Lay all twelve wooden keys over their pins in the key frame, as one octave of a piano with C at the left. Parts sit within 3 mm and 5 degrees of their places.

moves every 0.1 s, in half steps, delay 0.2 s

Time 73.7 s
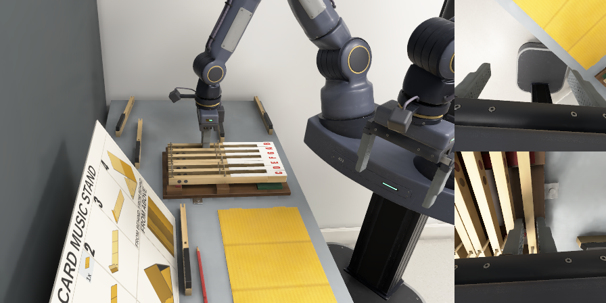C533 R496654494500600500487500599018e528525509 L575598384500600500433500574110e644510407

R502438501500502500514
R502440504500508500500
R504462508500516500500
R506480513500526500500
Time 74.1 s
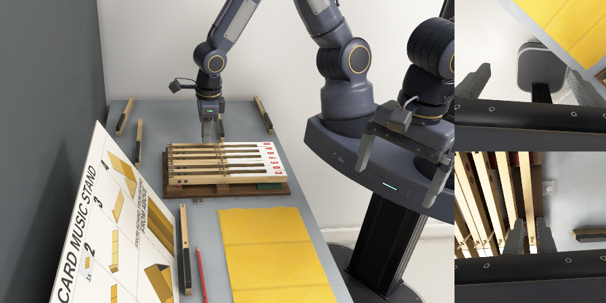C533 R496645495500600500490500599018e535520513 L575598384500600500433500574110e644510407

R506494521500536500500
R507498529500540500500
R510498533500538500500
R512498539500538500500
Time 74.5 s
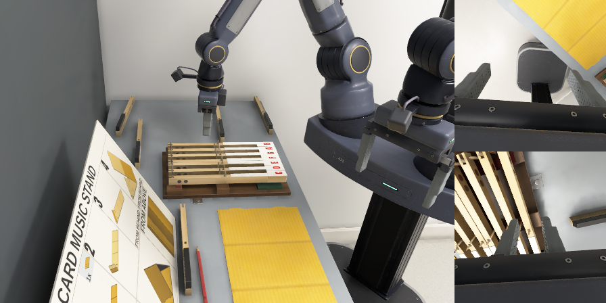C533 R497643498500600500510500599032e537519513 L575598384500600500433500574110e644510407

R515500543500538500500
R512498544500536500500
R511498545500538500500
R512500544502538501500
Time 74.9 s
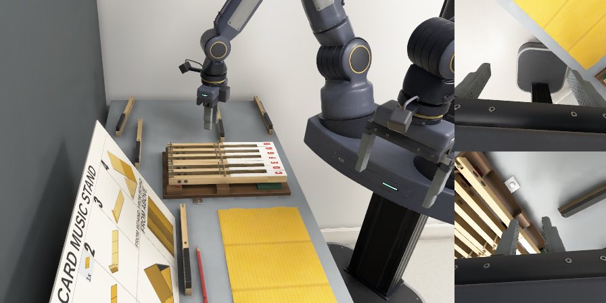C533 R499643507500600500539500592032e539517516 L575598384500600500433500574110e644510407

R513500545502538501500
R513498545500538500500
R513498545500538500500
R513498542500538500500
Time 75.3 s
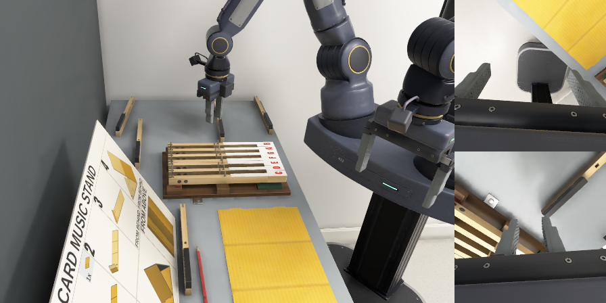C533 R502643517500600500563500577032e541516518 L575598384500600500433500574110e644510407

R513498542500538500500
R512498544500538500500
R512500544500538500500
R511504541500538500500e500502514
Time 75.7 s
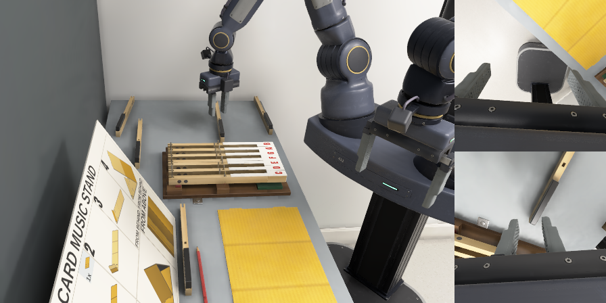C533 R504643526500600500583500556032e543516521 L575598384500600500433500574110e644510407

R511510538502538501500
R511524531502538501500
R509536523500536500500
R504536515500530500500
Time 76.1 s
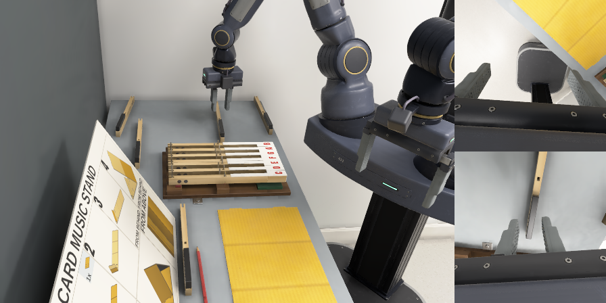C533 R506645535500600500596500529032e542517523 L575598384500600500433500574110e644510407

R505532511500522500500
R504516505500510500500
hold
hold
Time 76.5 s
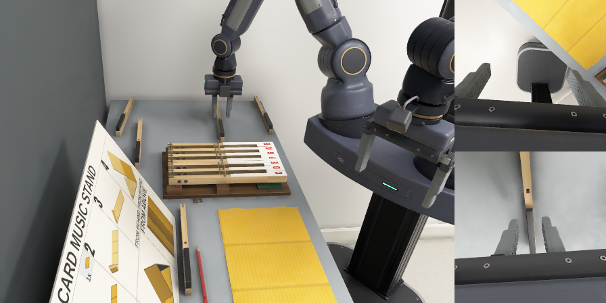C533 R507652538500600500600500509032e535521523 L575598384500600500433500574110e644510407

hold
R503512499
R502524501
R502526501
R502520501
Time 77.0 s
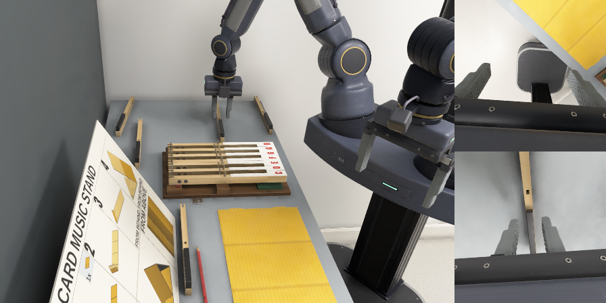C533 R507653538500600500600500510032e534522523 L575598384500600500433500574110e644510407

R503510499
R503502499
hold
R502498501500502500468
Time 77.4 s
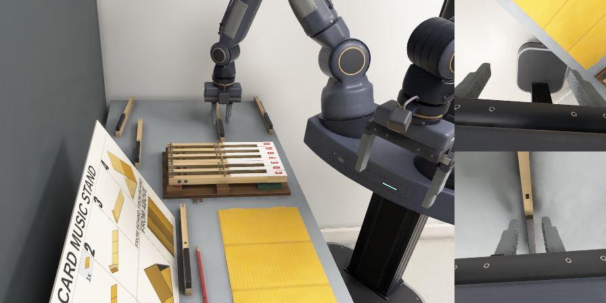C533 R507658538500600500600500510032e530526524 L575598384500600500433500574110e644510407

hold
hold
hold
hold
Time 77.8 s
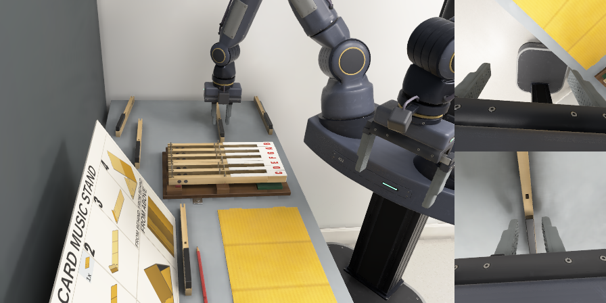C533 R507658538500600500600500509032e530526524 L575598384500600500433500574110e644510407

hold
hold
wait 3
R503474499
R503448499499498502500
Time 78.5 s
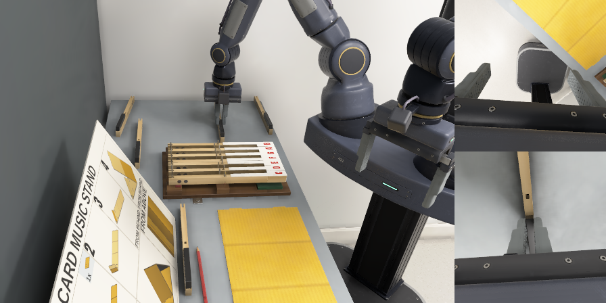C533 R507658538500600500600500509010e530526524 L575598384500600500433500574110e644510407

R503434495499492502500
R503432488500482500500
R504432476501472498500
R506436466501466498500
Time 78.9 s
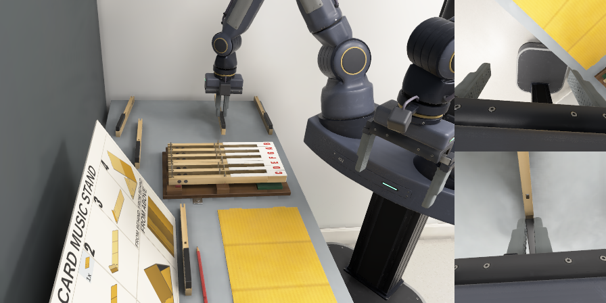C533 R507649537499600500599501512010e538519523 L575598384500600500433500574110e644510407

R508460452500464500500
R511486440500462500500
R510498430500460500500
R511498426500460500500
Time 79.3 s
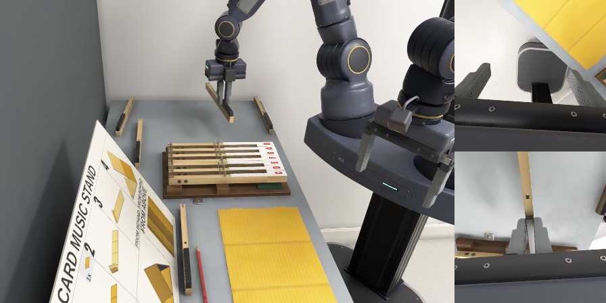C533 R508636528500600500592500538010e551512523 L575598384500600500433500574110e644510406

R511498426500462500500
R511498426499464502500
R512498424499462502500
R513498427500462500500
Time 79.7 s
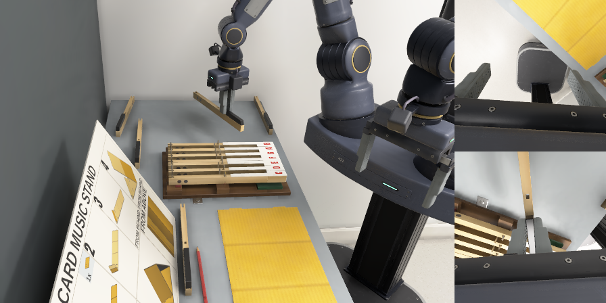C533 R510636514500600501579500561010e551512521 L575598384500600500433500574110e644510407

R511500426500462500500
R511500426498464499500
R511498426498464499500
R512498424500462500500
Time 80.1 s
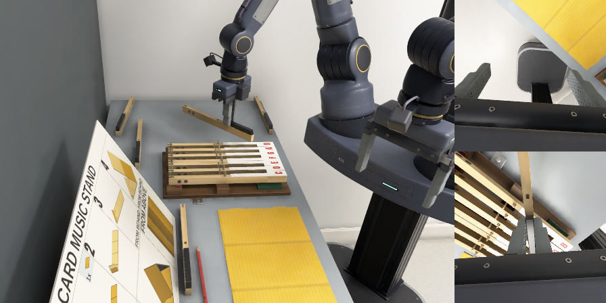C533 R512637497499600501558500581010e550512516 L575598384500600500433500574110e644510407

R510498423499460502500
R511498426500460500500
R510502430500462500500
R510506437499464502500
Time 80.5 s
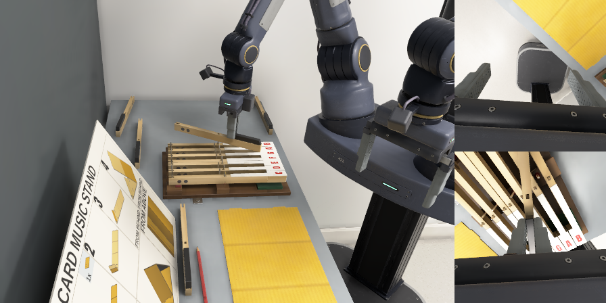C533 R514637481500600500533500594010e547513509 L575598384500600500433500574110e644510407

R507510450497464501500
R507512461498464499500
R505512474500470500500
R503510485500478500500
